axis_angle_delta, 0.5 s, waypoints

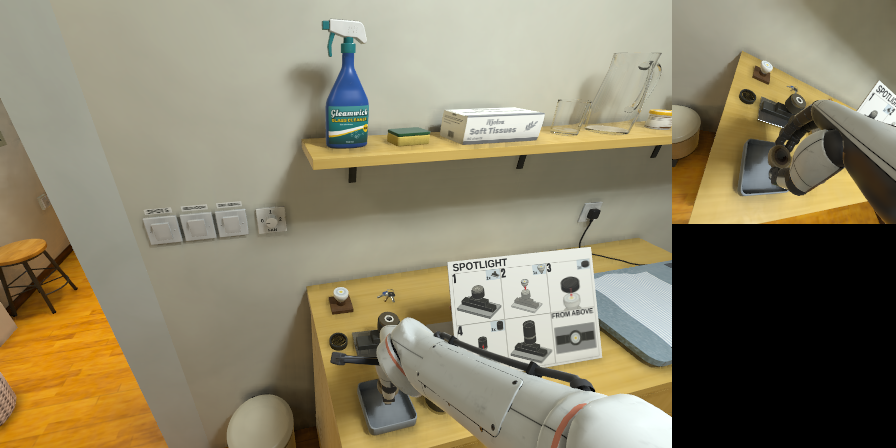R 478 150 969, 0 0 -100, 100 0 0, 39, tips 21 34 177, 34 94 178, 9 94 178, -15 61 79, -31 59 72. Base. Camera 30 176 1599, 86 18 -48, 20 -98 0

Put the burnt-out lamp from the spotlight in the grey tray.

position: -0.4 -0.2 -1.7; gripper: 2.5; thumb: 0.2 1.9 -0.4; index: -0.1 -0.8 -0.2; middle: -0.1 -0.8 -0.3; ring: 0.0 0.1 0.0; little: 0.1 0.0 0.1
base: 0.0 0.0 0.0
